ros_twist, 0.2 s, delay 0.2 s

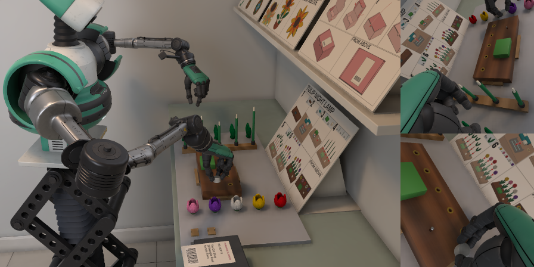R 440 -64 87, 0 0 -100, 80 61 0, 14, tips 15 32 124, 24 59 126, 6 62 125, -10 41 57, -22 42 51. L 355 322 184, -6 -7 -100, -71 70 -1, 12, tips 15 -28 124, 15 -66 125, 6 -44 74, -10 -40 66, -22 -39 60. Base. Camera 456 -1187 723, -5 91 -40, 100 4 -2

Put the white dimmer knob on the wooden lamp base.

right_twist: {linear: {x: -0.019, y: 0.053, z: -0.020}, angular: {x: 0.00, y: 0.00, z: 0.00}}
right_gripper: {position: 0.000}
right_thumb: {thumb_x: 0.000, thumb_y: 0.000, thumb_z: 0.000}
right_index: {index_x: 0.000, index_y: 0.000, index_z: 0.000}
right_middle: {middle_x: 0.000, middle_y: 0.000, middle_z: 0.000}
right_ring: {ring_x: 0.000, ring_y: 0.000, ring_z: 0.000}
right_little: {little_x: 0.000, little_y: 0.000, little_z: 0.000}
left_twist: {linear: {x: 0.000, y: 0.000, z: 0.000}, angular: {x: 0.00, y: 0.00, z: 0.00}}
left_gripper: {position: 0.012}
left_thumb: {thumb_x: 0.000, thumb_y: 0.000, thumb_z: 0.000}
left_index: {index_x: 0.000, index_y: 0.000, index_z: 0.000}
left_middle: {middle_x: 0.000, middle_y: 0.000, middle_z: 0.000}
left_ring: {ring_x: 0.000, ring_y: 0.000, ring_z: 0.000}
left_little: {little_x: 0.000, little_y: 0.000, little_z: 0.000}
cmd_vel: {linear: {x: 0.000, y: 0.000}, angular: {z: 0.00}}
